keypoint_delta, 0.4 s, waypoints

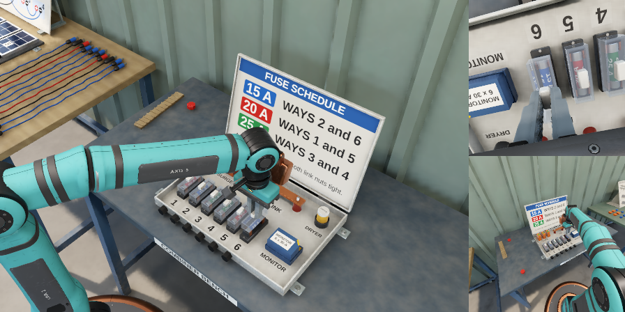R 43 948 759, -1 100 0, -76 0 65, 11. Camera 1032, -1 70 71, 100 1 0

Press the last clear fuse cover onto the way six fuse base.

R498500501493499506509499492
